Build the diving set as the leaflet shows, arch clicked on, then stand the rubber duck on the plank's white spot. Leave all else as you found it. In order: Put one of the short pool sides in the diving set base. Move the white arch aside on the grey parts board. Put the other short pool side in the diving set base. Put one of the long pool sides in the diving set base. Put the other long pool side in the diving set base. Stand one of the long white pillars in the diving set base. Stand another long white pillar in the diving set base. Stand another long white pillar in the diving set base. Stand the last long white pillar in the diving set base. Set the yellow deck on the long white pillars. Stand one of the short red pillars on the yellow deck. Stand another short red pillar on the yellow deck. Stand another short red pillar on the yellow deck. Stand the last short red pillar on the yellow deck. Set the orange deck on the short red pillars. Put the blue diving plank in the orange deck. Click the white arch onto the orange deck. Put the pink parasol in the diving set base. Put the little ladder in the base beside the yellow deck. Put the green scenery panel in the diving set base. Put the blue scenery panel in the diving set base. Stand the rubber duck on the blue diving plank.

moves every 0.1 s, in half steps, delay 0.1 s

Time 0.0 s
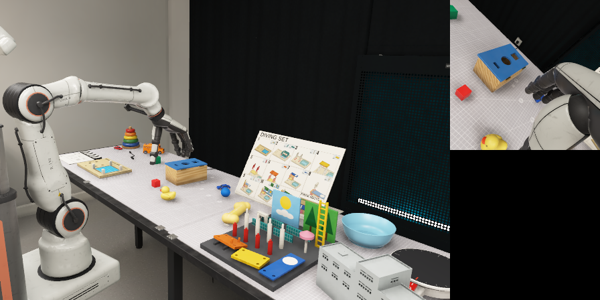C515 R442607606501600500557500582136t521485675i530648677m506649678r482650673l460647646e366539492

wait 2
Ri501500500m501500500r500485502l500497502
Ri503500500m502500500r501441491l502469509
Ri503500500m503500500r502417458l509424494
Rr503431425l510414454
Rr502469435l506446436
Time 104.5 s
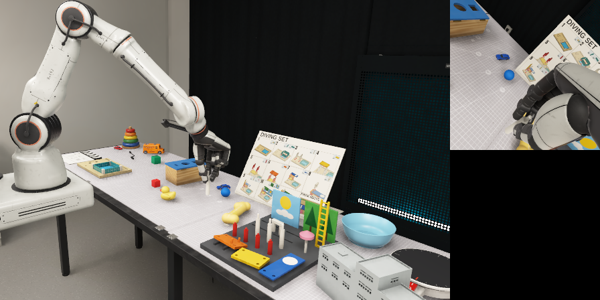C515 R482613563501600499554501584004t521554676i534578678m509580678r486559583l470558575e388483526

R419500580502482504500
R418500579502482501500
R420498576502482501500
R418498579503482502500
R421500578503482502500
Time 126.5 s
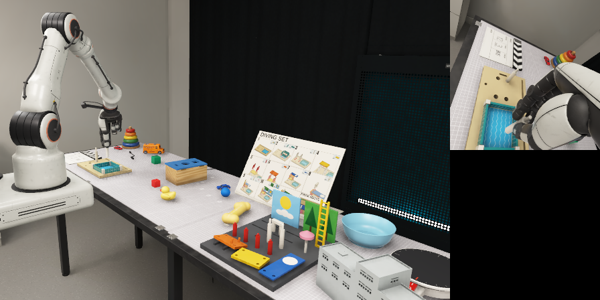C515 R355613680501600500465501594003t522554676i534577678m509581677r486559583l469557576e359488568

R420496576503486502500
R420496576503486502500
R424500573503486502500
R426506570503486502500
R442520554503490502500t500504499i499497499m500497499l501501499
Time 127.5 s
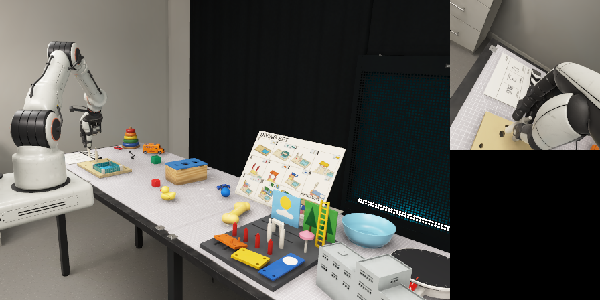C515 R324624710501600500446500584003t522554676i534577678m509581677r486560583l469558575e349510593

R503520499
R501506498t500503499i499498499m500498499
R501498498503500499500r500500501l500499501
Rr500500502l501499502
hold
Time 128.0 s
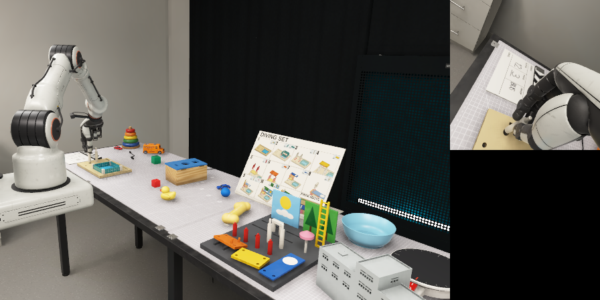C515 R324629710501600502446499584004t521554676i534577678m509581677r486560583l469558575e350512595

hold
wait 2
R503496495
hold
hold
R499498497
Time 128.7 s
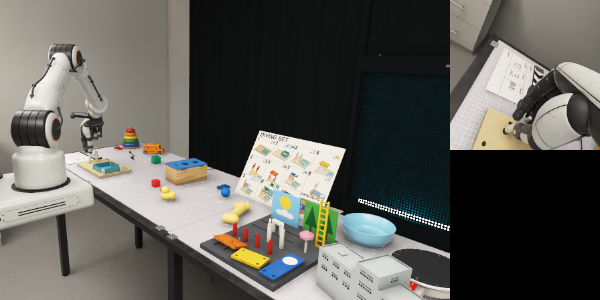C515 R324629710501600502446499584004t521554676i534577678m509580677r486559585l470557577e350511595

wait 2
R499502497498500499500
R499506497
R499506497
R501502498
R501502498
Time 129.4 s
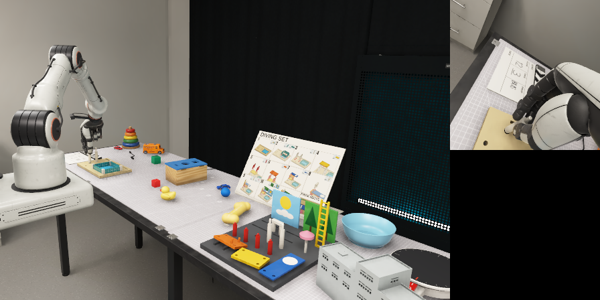C515 R324630710501600501446500584004t521554676i534577678m509580677r486559585l470557577e349512595

R501502498
R499504497
R499504497
R499504497
hold
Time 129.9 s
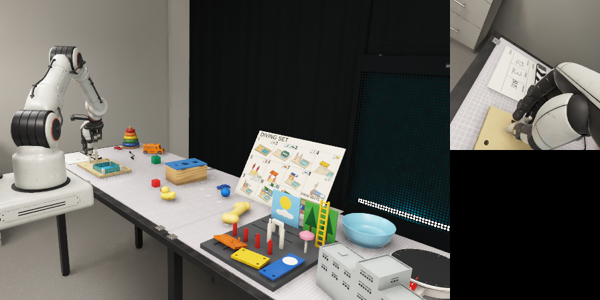C515 R324632710501600501446500584004t521554676i534577678m509580677r486559585l470557577e349513596

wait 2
R499500497
R499504497
R501508498
R501506498t500502500i500499500
Rt500501500m500499500
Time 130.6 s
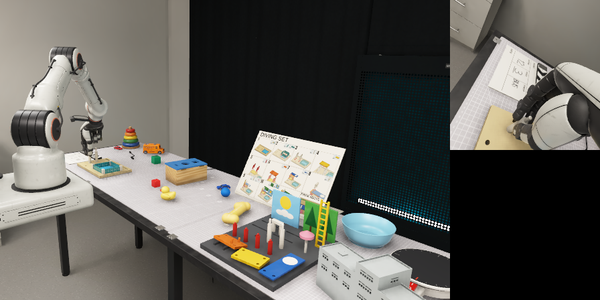C515 R324633710501600501446500584004t521554676i534577678m509580677r486559585l470557577e349514597

R500500496t500499500i500501500m500501500
Ri500502500m500502500
Rt500498500i500503500m500503500
Rt500498500i500503500m500503500
Rt500494500i500507500m500506500r500499501l500500501
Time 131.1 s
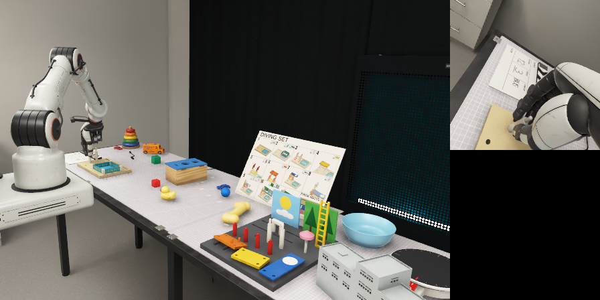C515 R324634710501600501446500584007t521552677i534579678m509582677r486559585l470557577e349514597

Rt500492500i500510500m500507500r500498504l500499502
Rr500497505l500500504
Ri500505500r500498505l500500504
Rr500500503l500500502
Rr500500503l500500502
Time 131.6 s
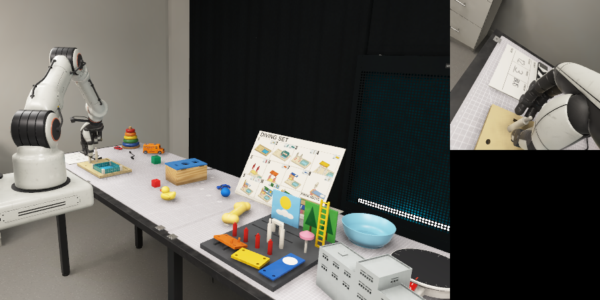C515 R324634710501600501446500584025t521544677i534589678m509590677r486556590l469557581e349514597

Rl500500502
Rr500500502
Rl501499501
Rl501499501
hold
R499496497
R499482497
R501460498
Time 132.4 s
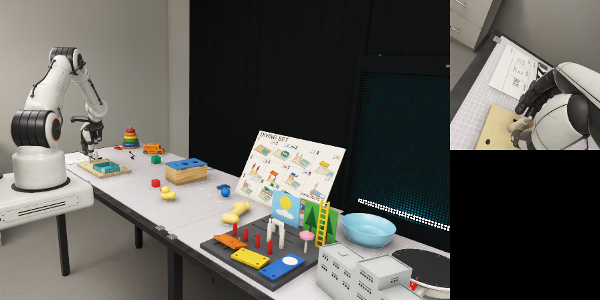C515 R324634710501600501446500584026t521543677i534590678m509590677r486557593l470556584e349514597

R502432497
R508412491500502500500
R526410471500504500500
R548422452498508499500
R566454437498512499500
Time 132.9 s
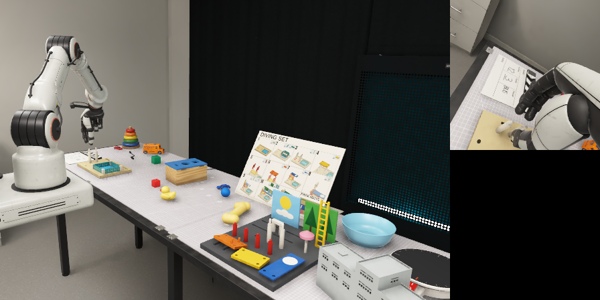C515 R328614706501600502448499586026t521543677i534590678m509590677r486557594l470556584e351504589

R573484429498512499500
R578498423497512501500
R581500423497514501500
R580502424498514499500
R581504420498514499500
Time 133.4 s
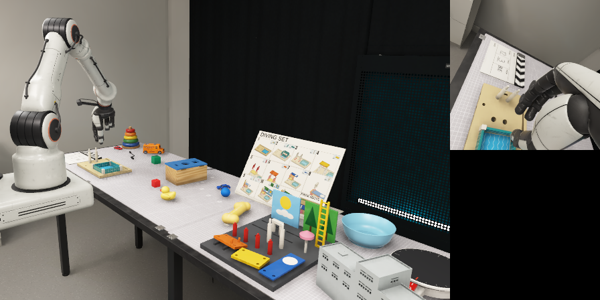C515 R349610687501600502460498592026t521543677i534590678m509590677r486557594l470556584e357491573

R579504422496514500500
R579504422496514500500
R580502424498514499500
R580502424498514499500
R582504421497516498500
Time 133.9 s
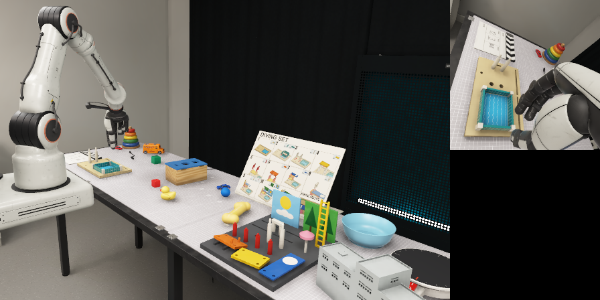C515 R370611666501600502473498596026t521543677i534590678m509590677r486557594l470556584e362483558

R582504421497516498500
R582504421498514499500
R582504421498514499500
R582504421497516498500
R578504423496516500500
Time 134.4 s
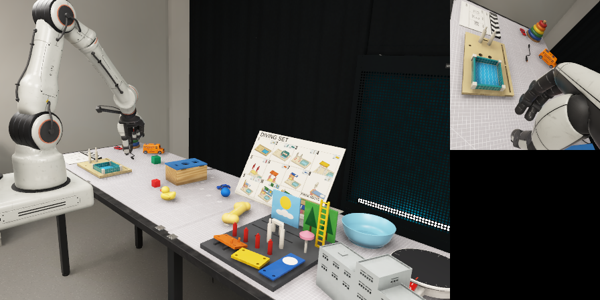C515 R392612645501600502487498599026t521543677i534590678m509590677r486557594l470556584e364479546

R581504423496516500500
R581504423498516499500
R581504423498514499500
R582504421497516498500
R582504421497516498500
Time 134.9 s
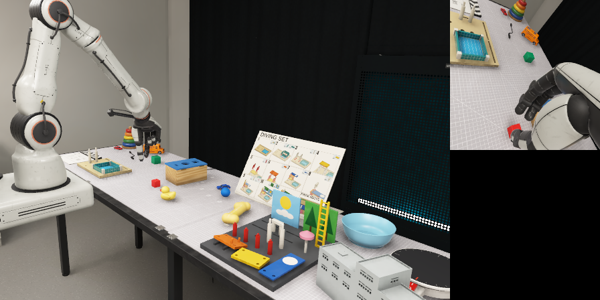C515 R414612624501600502502498600026t521543677i534590678m509590677r486557594l470556584e366477537

R578504423497516498500
R580504424496516500500
R580502424496516500500
R580502424497516498500
R582504421498516499500
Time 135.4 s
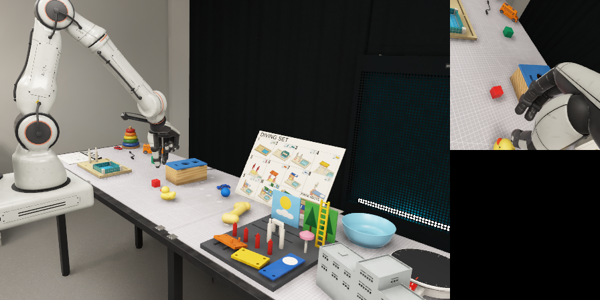C515 R435613604500600501517499599026t521543677i534590678m509590677r486557594l470556584e370477533

R580504424498514499500
R581504423497514498500
R580502424497516498500
R581502423497516498500
R580502424497516501500
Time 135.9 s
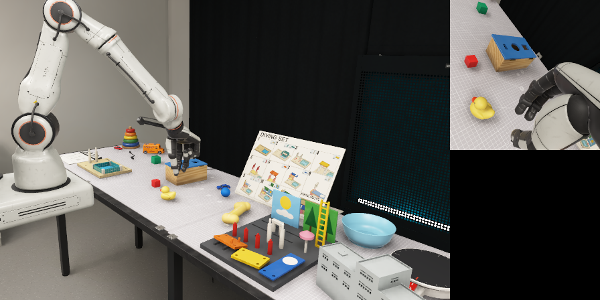C515 R457614583501600501531499595026t521543677i534590678m509590677r486557594l470556584e378479530

R580502424498516499500
R578502423497516498500
R578502423497516498500
R580502424498516499500
R579502426498514499500
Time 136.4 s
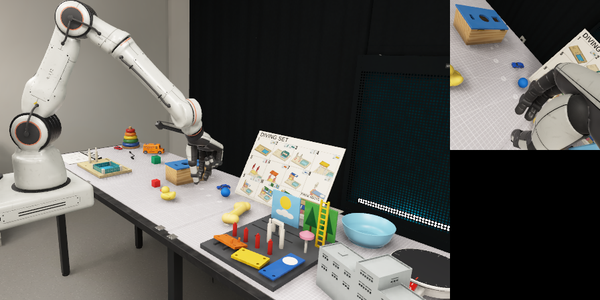C515 R479614562500600500545500589026t521543677i534590678m509590677r486557594l470556584e389483526

R581502423498516499500
R577502425498516499500
R578500423498516496500
R577500425498514496500
R576500427498514499500
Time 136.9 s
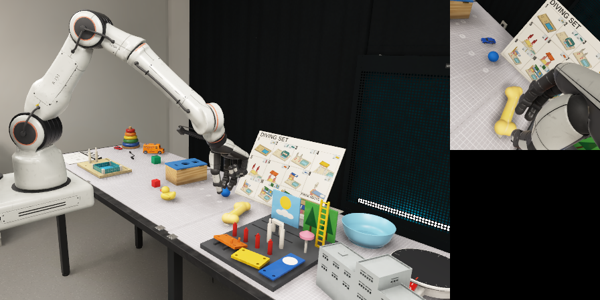C515 R501615541500600500557500582026t521543677i534590678m509590677r486557594l470556584e402490520

R580502424498514499500
R580500424498516499500
R577500425499516497500
R576500427499514497500
R572502431498514496500
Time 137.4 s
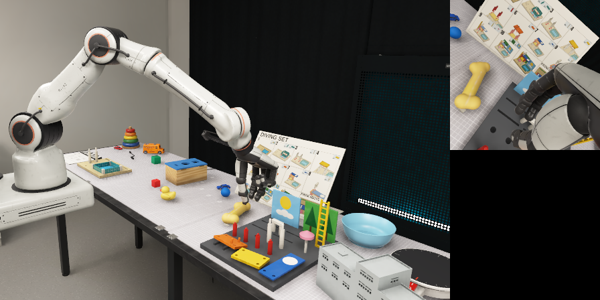C515 R522616521499600500568501574026t521543677i534590678m509590677r486557594l470556584e414501512

R563508442498512496500
R547516456499508497500
R527526474499504497500
R508530491498502496500
R499518502
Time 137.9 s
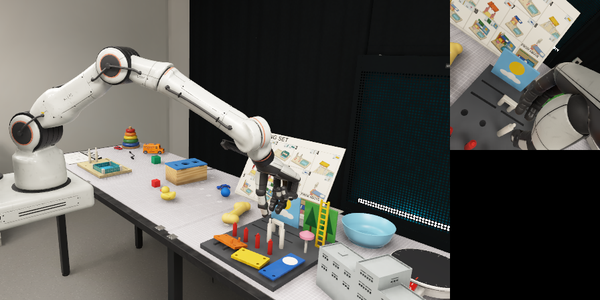C515 R536621508499600500573501568026t521543677i534590678m509590677r486557594l470556584e424513505

hold
R497498501
hold
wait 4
R496498502
hold
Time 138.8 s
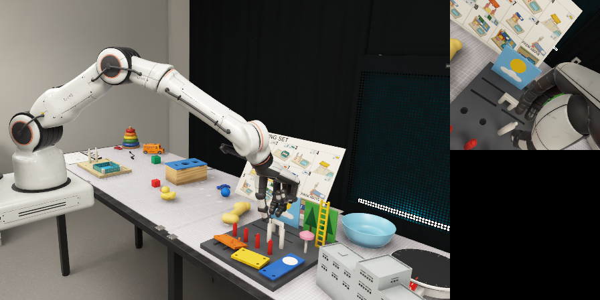C515 R536622508500600499573501568026t521543677i534590678m509590677r486557594l470556584e424514506

R496496502
hold
R497498501
R497500501
R497508501
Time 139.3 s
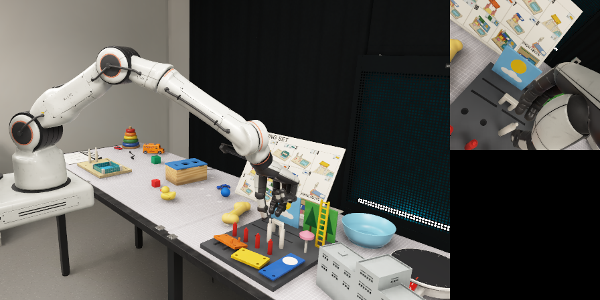C515 R535622509500600499573501568026t521543677i534590678m509590677r486557594l470556584e424513506

R497516501
R498522499
R498522499
R498524499
R499526502500500500500
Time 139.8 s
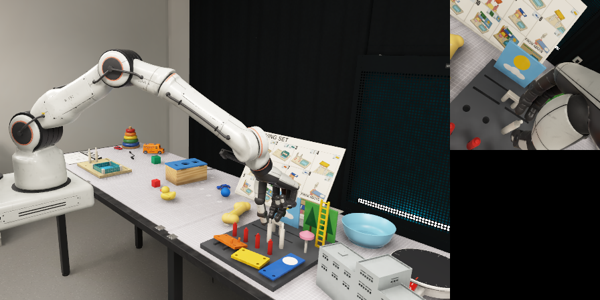C515 R535627509500600499573501568026t521543677i534590678m509590677r486557594l470556584e425516505

R497526501
R497522501
R497510501
hold
hold
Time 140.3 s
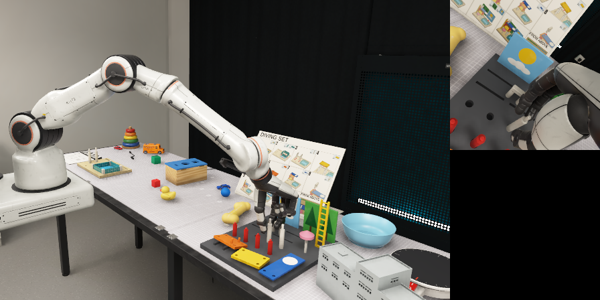C515 R535634509499600499573501568026t521543677i534590678m509590677r486557594l470556584e427519505

Rt500503500i500498500m500498500
Rt500505500i500496500m500496500
Rt500505500i500496500
Rt500505500i500495500m500496500
Rt500505500i500495500m500496500
Rt500504500i500495500m500496500
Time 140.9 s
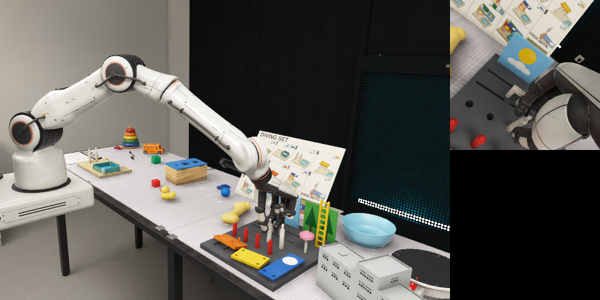C515 R535634509500600499573501568016t521549677i534585678m509586677r486557594l470556584e427519505

Rt500505500i500495500m500496500
Rt500505500i500495500m500496500
Rt500505500i500495500m500496500
Rt500502499i500499500m500499500
Rt500505498i499498499m500499499r500501498l500500499
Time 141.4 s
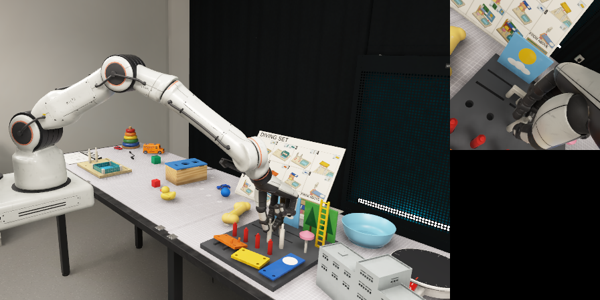C515 R535634509500600499573501568005t521554677i534579679m509581678r486557594l470556584e427519505

Rt501506497m500498498r500500496l501500496
R498496499t501507498i499496499m500496499r500500496
R498486499r500500496l501501496
R498474499r500500496l500501497
R497468501r500501496l500501497
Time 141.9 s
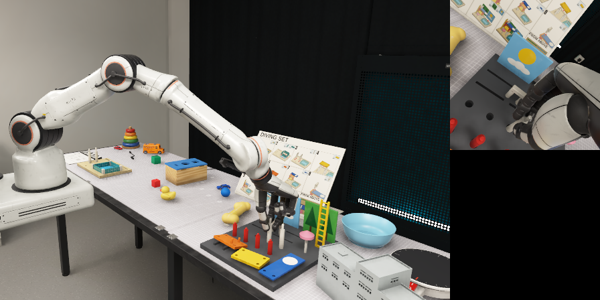C515 R535633509500600499573501568004t522554677i534578678m509581678r486557589l470556580e427518505

R497468501r500501496l500501497
R497482501
R497494501r499502498l500501498
hold
hold
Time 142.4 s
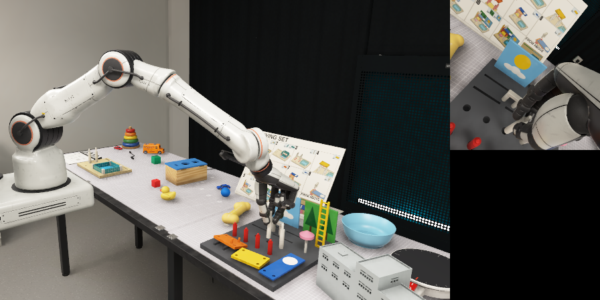C515 R535628509500600499573501568003t522554677i534578678m509581678r486559583l469558575e426516505

R498480499
R496458502
R488434512500498500500
R473426526500496500500
R451446547500492500500
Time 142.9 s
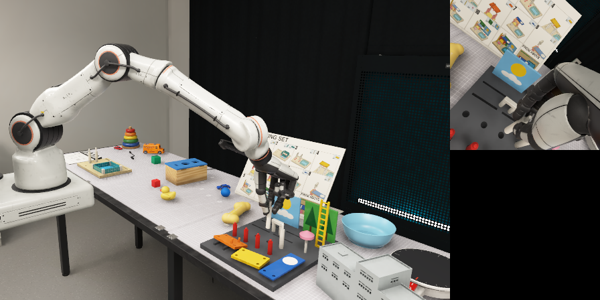C515 R534617510500600499573501569003t522554677i534578678m509581678r486559583l469559575e423512506

R429474567502486501500
R421494578502484501500
R422498577501484503500
R419500580501484503500
R419498580502484501500
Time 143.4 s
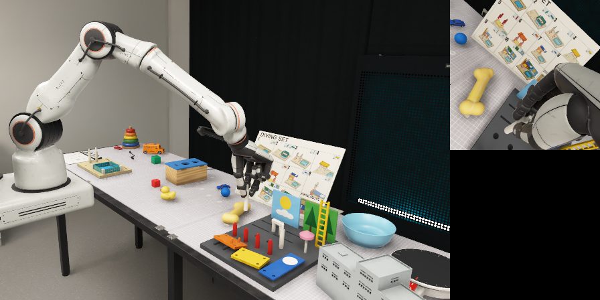C515 R515612529501600499564500577003t522554677i534578678m509580678r486559583l469559575e411497514

R418498579502484501500
R418498579502482501500
R421500578501482503500
R421500578501484503500
R419500580503484502500
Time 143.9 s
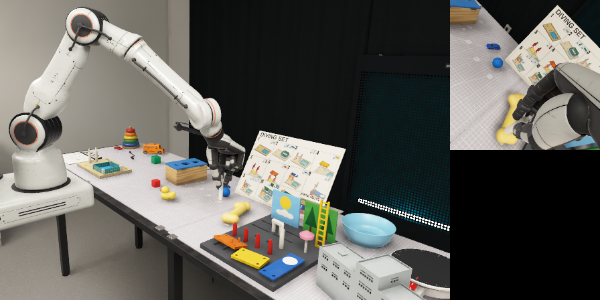C515 R494612550501600499551500586003t522554677i534578678m509580678r486559583l469559575e399488521

R421498578503484502500
R422498577502484501500
R421500578502482501500
R421500578503482502500
R421500578502482504500
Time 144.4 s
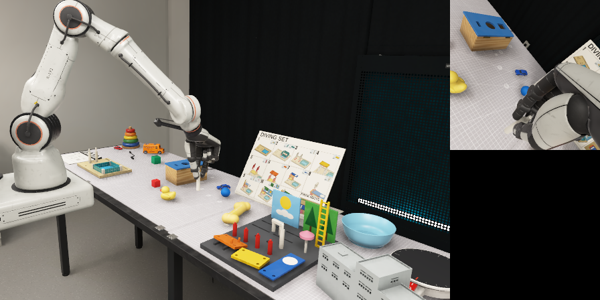C515 R472612572501600500537499593003t522555677i534578678m509581678r486559583l469559575e387482528

R422498577502484501500
R422498577502484501500t500506499i499497499m499496498r500501499
R420498576503482502500
R421498578503482502500
R423500575502484501500
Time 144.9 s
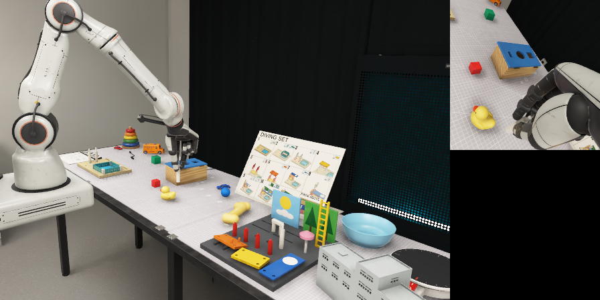C515 R451612594501600501522499598003t521555677i534578678m508580678r486560583l469559575e378479532

R422498577503484502500
R421498578503482502500
R422498577504482500500
R421498578504484500500
R422498577503484502500
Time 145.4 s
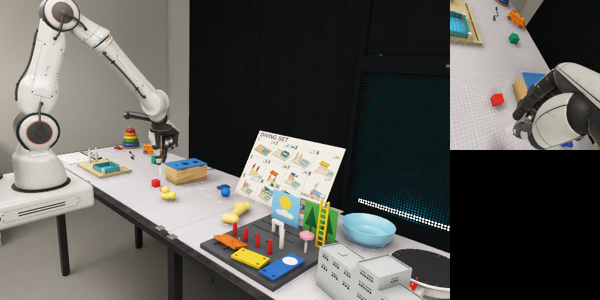C515 R430613615501600501506499600003t522555677i534578678m508580678r486560582l469559575e372478536

R422498577503482502500
R421498578503482502500
R422498577503484502500
R423498575503484502500
R423496575504484500500
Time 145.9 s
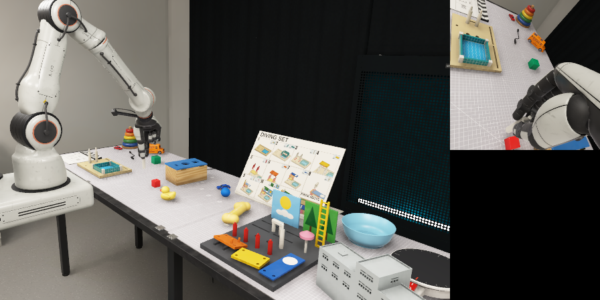C515 R408613636500600501490499599003t522555677i534578678m508580678r486560582l469559575e369479543

R423496578504484500500
R424498576503484502500
R424498576503484502500
R421498578503484502500
R423496575504484500500
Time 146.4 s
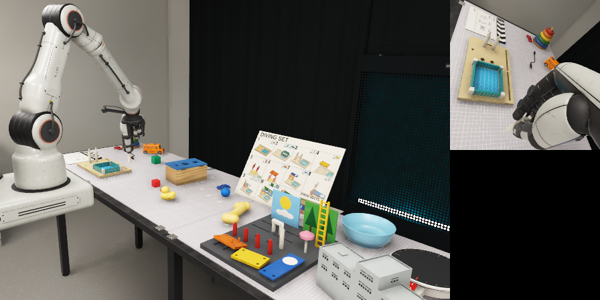C515 R387613658500600502475498597003t522555677i534578678m508580678r486560582l469559575e368482553

R423496575504484500500
R425496574503484502500
R424496576503484502500
R424496576502486501500
R423496575503486502500
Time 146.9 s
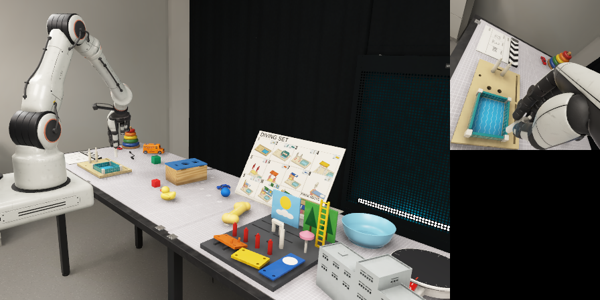C515 R366613679500600503460498592003t522555677i534578678m508580678r486560582l469559575e364488567

R422498577504484500500
R424502576504486500500
R433506569503488502500
R449520551503490502500
R469536533503494502500
